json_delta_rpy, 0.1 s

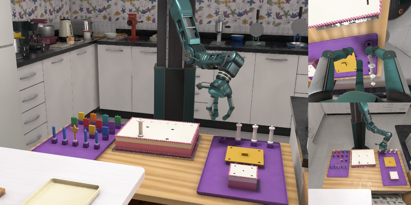R 472 198 138, 0 -1 -100, -65 76 -1, 36, tips 0 -27 152, 23 13 152, -22 13 152. Base. Camera 1989 38 653, -95 -7 -29, -8 100 1

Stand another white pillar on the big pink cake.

{"arm": {"position": {"x": -5.5, "y": 21.2, "z": -3.5}, "rotation": {"roll": 0.0, "pitch": -0.2, "yaw": 2.7}, "grip": 0.25}}
